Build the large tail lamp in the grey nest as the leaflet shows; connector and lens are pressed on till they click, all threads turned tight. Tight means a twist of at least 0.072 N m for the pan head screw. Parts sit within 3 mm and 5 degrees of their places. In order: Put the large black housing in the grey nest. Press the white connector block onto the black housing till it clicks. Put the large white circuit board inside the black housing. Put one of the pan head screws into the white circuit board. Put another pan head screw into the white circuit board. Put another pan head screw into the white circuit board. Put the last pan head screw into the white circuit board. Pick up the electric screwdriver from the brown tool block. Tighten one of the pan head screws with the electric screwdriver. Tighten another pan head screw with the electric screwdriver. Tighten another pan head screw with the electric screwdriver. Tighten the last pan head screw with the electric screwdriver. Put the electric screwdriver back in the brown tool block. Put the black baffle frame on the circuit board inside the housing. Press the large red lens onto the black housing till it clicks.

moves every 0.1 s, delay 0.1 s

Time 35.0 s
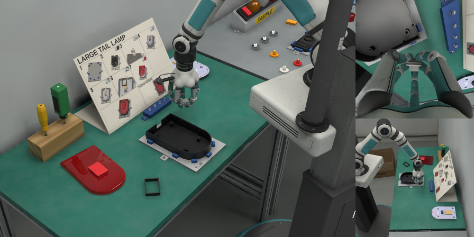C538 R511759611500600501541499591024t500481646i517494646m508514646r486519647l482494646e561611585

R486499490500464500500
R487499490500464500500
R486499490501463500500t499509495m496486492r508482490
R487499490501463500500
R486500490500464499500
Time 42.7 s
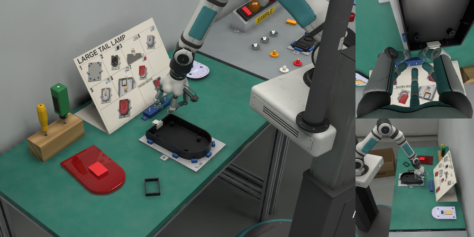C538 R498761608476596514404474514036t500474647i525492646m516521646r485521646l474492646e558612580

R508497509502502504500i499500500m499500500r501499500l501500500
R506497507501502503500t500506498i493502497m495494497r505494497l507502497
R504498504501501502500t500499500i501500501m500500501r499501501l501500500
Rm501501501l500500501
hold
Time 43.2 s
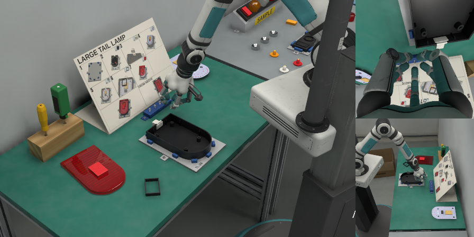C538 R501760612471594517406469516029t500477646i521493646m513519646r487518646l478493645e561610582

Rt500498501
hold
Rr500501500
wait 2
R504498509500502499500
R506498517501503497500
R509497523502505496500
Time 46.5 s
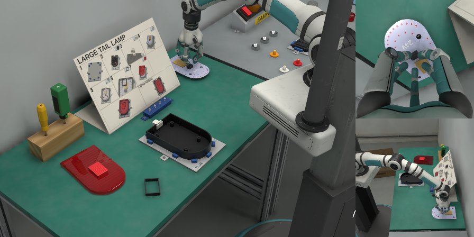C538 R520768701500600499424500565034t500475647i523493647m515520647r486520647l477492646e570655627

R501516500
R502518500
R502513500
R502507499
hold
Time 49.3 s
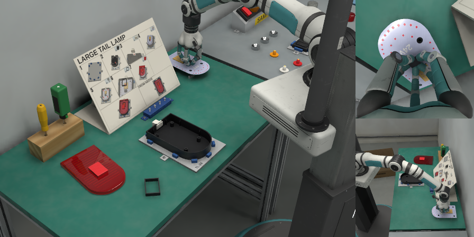C538 R520769701500600499424500565013t500485646i517495646m506513645r493513645l482494646e570658628

R501446500
R501438500
R502435499t500525482m489471477r511472478
R502435499
R501435498
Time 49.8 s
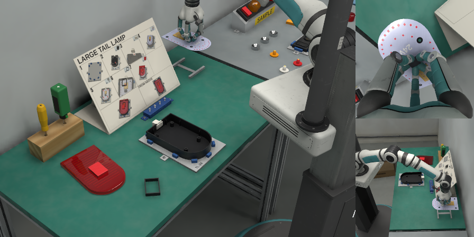C538 R520738701500600500424500565013t500485646i517494646m506513645r493513645l482494646e573639624

R501437494m490471478r510471479l535512473
R500445479
R499455463500499500500
R498472448i465510472m491470478r509471479l535512472
R498487440
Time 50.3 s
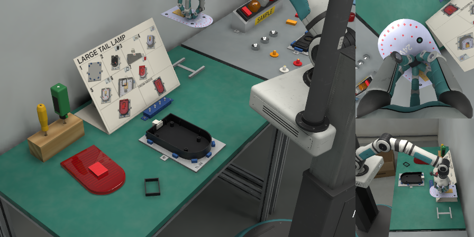C538 R519710690500600500423500564013t500485646i517494646m507513645r493513645l482494646e577619613

R498496436
R498498436
R498499436499499500500i465511472m492470479r508471480
R498499437
R498499437
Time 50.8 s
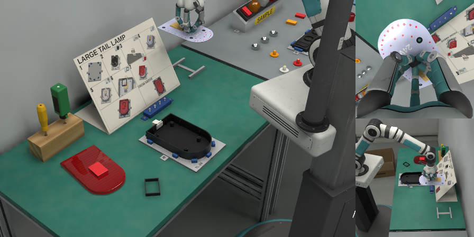C538 R517708652500600500423500563013t500485646i517494646m507512645r493513645l482495646e583598590

R498498436499499500500
R498498436m493470479r507471480
R498499436
R498499436
R498498437499499500500i464511471m494470479r506471480l536512471
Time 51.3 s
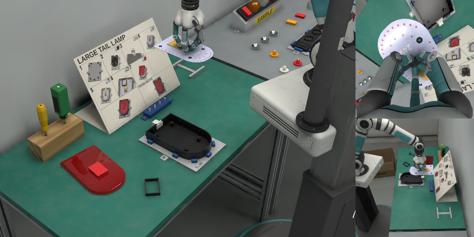C538 R515708620500600500422500563013t500485646i517494646m507512645r493513645l482494646e588591576

R498498437
R498500437
R498509439i465511472m495470480r505471481
R499520445
R499537460499499500500
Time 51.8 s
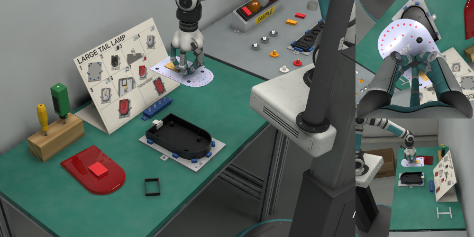C538 R514711586500600500421500562013t500485646i517494646m507512645r493513645l482494646e592587564

R499551477
R500560491t500525481i464511471m496470480r504471481
R501563498
R501563500
R501561501i465511472m496470481r503471482
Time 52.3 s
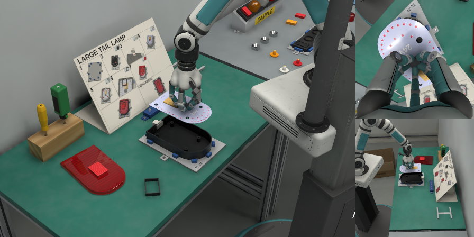C538 R513745577501600499421501561013t500485646i517494646m507512645r493512645l482494646e570598566

R502552501
R502540501
R502526500
R501515500t500526481i465511471m497470481r502471482
R501506500
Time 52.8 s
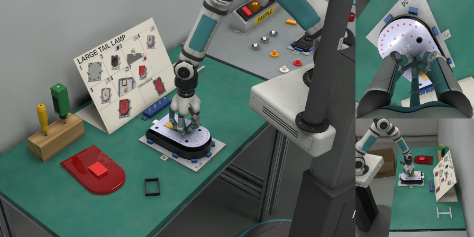C538 R513764577501600499421501561013t500485645i517494646m507512645r492512645l482494646e557609568

hold
Ri465511472m498470481r501471483
hold
R501499500
R501502500500501501500
R501507500
R501510500
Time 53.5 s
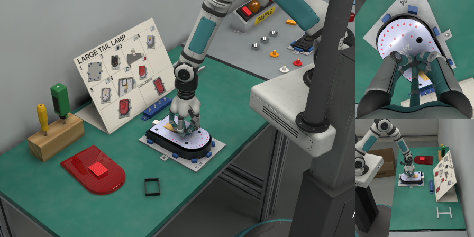C538 R513767577500600499421501562013t500485646i517494646m507512645r492512645l482494646e555612569

R500510500501501500500
R501508500
R501506500500500501500
hold
Rm499470482l536512471
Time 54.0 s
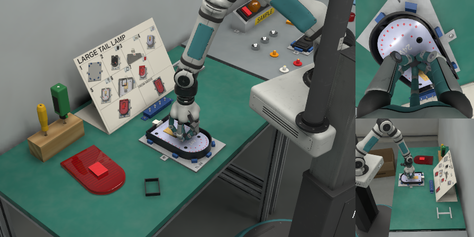C538 R513772577500600499422500562013t500485646i517494646m507512645r492512645l482494646e552615570

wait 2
Rt500520486i472509480m496477486r504478487l529509480
Rt500507496i489503495m499493497r501493497l511503495
Rt500499500i500500501m501500500r499500500l500500501
Ri501500500m501500500r499500500l499500500
R502500500m501500499r499500499
Rt500500499i500500499m501500500r499500500l500500499
Rt500498499i502499499m502502500r497502500l498499499
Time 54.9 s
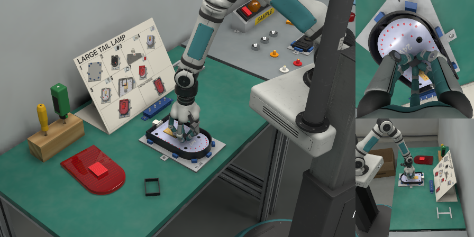C538 R513771577499600499422500562018t500482646i520493647m508514646r492514645l480494647e552615570

Rt500493499i505498499m506506500r494505500l494498499
Rt500492500i506498499m507507500r493506500l493498499
Rt500495501i504499500m505505501r495505501l496499500
Ri501500501m504503502l500500501
Rm503502502
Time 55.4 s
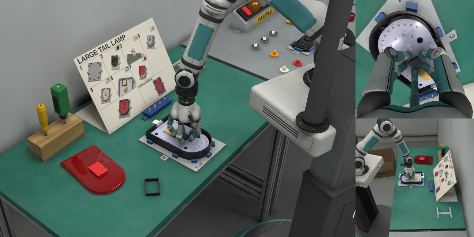C538 R513772577499600499422500562032t500475646i525492646m513519645r486519645l474492646e552615570

Rm503503502r499502502
Rr499503502
hold
Rr498503502
R501499500m502504502
R501491500r498503502
R500482501t500501501i497501500m499501501r500500501l502501500
R497479506501501503500t500504500i495502499m496495499r503496499l505502500
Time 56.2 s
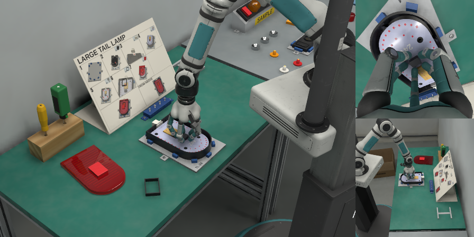C538 R513770577499600499422500562036t500475646i524492647m516521648r485521647l476492647e553614569

R492481513502503506500t500503500i497501500m497496499r502497499l503501500
R483483524503505511500t500507496i490503495m493490494r508490494l510503495
R475485535504507515500t500501500i499500500m499498500r501498500l502500500
R469489543503509512500t500505498i492502496m495493496r505493496l508502496
R466494546502510507500t500511495i484505491m490487491r509487491l516505491
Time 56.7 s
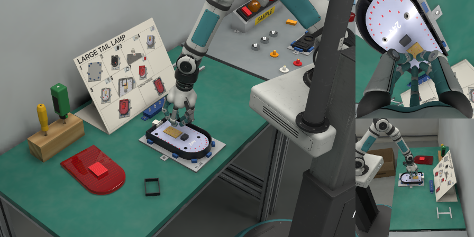C538 R503760590482598505429484569021t500481645i517494645m511515645r489514645l483494645e560608575

R464504547500510500500t500520488i474509481m483477481r516478481l527509481
R465513546498509495500t500497501i504499502m502503502r498503502l496499502
R469519541496508491500t500492504i511497506m506508506r494509506l489497506
R475520535495507488500i512497506r495508506l488497506
R482515525496505489500t500496503i507498504
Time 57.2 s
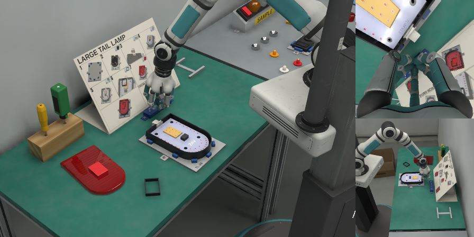C538 R485766614490599504441491580017t500482645i515495644m509513645r491513644l486495644e549627587

R488510516497503493500t500499501m502502501r499502501
R494504508498502497500l499500501
Rr499501500
hold
hold
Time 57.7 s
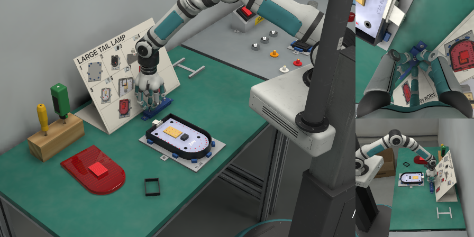C538 R480770620500600499444501583024t500480646i519493647m512516646r489516646l481494647e546635590

hold
hold
R501504500
R501509500501500500500
R501510499
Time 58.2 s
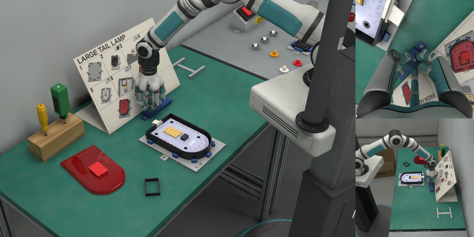C538 R480772621500600500444500583024t500480646i519493647m512516646r488516646l481494647e546636590

R501507499
R501503500
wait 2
Rt500501500i498501500m499499500r501499500l502501500
Rt500505500i495502500m497496500r503496500l505502500
hold
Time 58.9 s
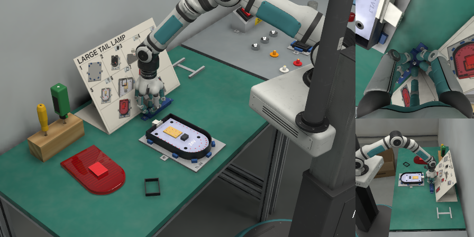C538 R480774621500600500444500583023t500481646i519494647m512515646r488516646l482494647e545638590

Rt500505500i495502500m497496500r503496500l505502500
Rt500505500i495502500m497496500r503496500l505502500
Rt500503500i497501500m498498500l503501500
Rt500503498i494502497m496496497r503495497l506502497
Rt500506497i491503495m495493495r505493495l509503495
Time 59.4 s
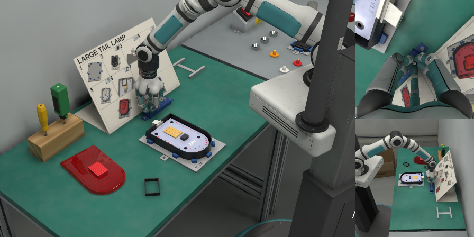C538 R480774621500600500444500583011t500487647i513496647m508511647r492511647l488496647e545638590

hold
Rr504495497
Rm496495497
hold
hold
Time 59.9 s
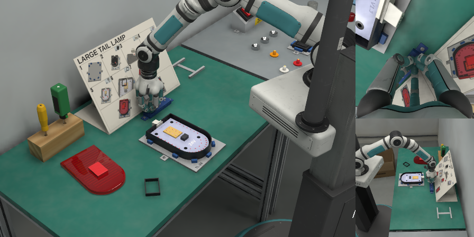C538 R480774621500600500444500583005t500490646i510497646m506509645r494509645l490497646e545638590

R503491496500499500500
R507482491500497500500
R514473478500493501500
R522471464500489500500
R529475453500485500500
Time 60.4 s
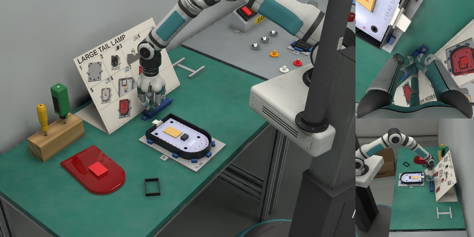C538 R483768616500600500440500580005t500490646i510497646m506509645r494509645l490497646e547630587

R534482447500483500500
R536490444500482500500
R536497443499482499500
R536505443499482499500
R534510445500482500500
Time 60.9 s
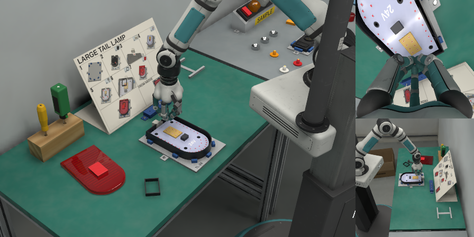C538 R500760587499600500418499557005t500490646i510497646m506509645r494509645l490497646e555612572

R529513454500485500500
R523514465499488500500
R515514479499493500500
R507511490499497500500
R503506497
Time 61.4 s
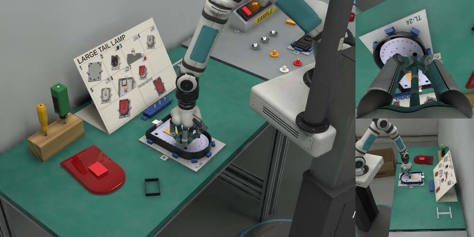C538 R514768565499600500406499535005t500490646i510497646m506509645r494509645l490497646e554612561

hold
hold
hold
R500501500
R500502500500500499500
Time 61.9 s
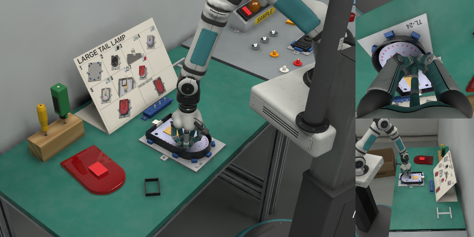C538 R514769564499600500406500535005t500490646i510497646m506509645r494509645l490497646e553612561

R501502500
R501502500
hold
R501500500i495502497r502495497
R501500500
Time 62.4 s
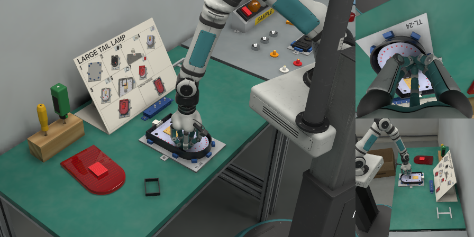C538 R514771564501600500406501534005t500490646i510497646m506509645r494509645l490497646e552613561

hold
hold
hold
R501500500i496501498m497496498r503497498l505502497
Rt500501499i499500499m499499499r501499499l502501499
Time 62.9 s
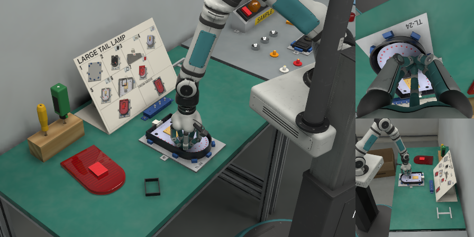C538 R514771564500600500406501535005t500490646i510497646m506509645r493508645l490497646e552614561

Rt500499500i501500500m500501500r500501500l499500500
Rr499500500
Rt500499500i501500500m501501500r499501500l499500500
Rt500499500l499500500
Rt500497500i503499500m502502500r498503500l497499500
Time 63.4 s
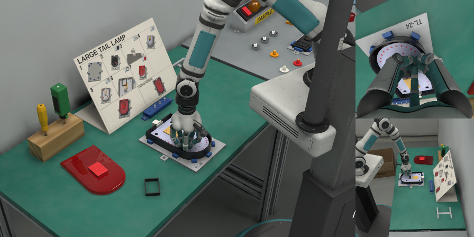C538 R514771564500600500406500535008t500488646i511497646m507510646r492510646l489497646e552614561

Rt500497500i503499500l496499500
Rt500497500i503499500m502502500l497499500
Rt500497501r499502501
Ri502499501m501502501
Rm501501501l499499501
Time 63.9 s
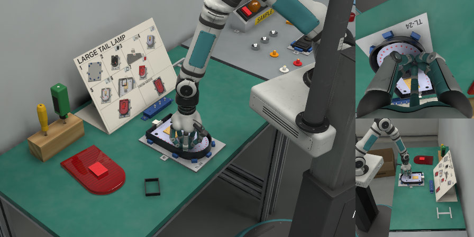C538 R514771564500600500406500535017t500483647i515495646m509513646r490513646l485495646e552614561

R501498500l499499500
hold
R501498499
hold
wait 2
R501490502500500501500
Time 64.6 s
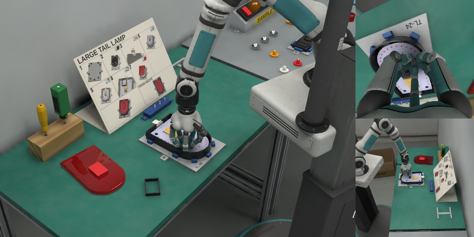C538 R514771564500600500406501535017t500483647i516495647m510514647r490513646l484495646e552613561

R499482505501501502500t500498500i502499500m501501500r499502500l498500500
R494482517501505506500t500497500i503499500m502503500r498503500l497499500
R488486530501509509500
R481487544502513511500
R476487554502516512500
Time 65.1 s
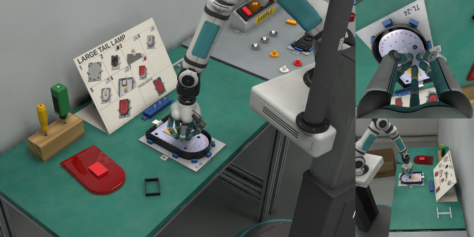C538 R511764572492600501409493541022t500481647i518494647m511515647r489515646l482494646e557609565

R474491559501517509500
R473496560500517504500
R473504559499518499500
R473511559498517495500
R475516555496516492500
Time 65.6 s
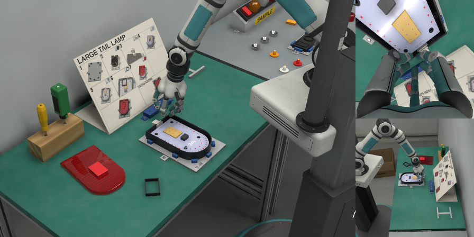C538 R496761603483598506428483567024t500480647i519494647m512516647r488516646l481494646e557613580

R478518548495514490500
R484514535496510491500
R490508522497506494500
R496502510499503497500
R500500503500501500500
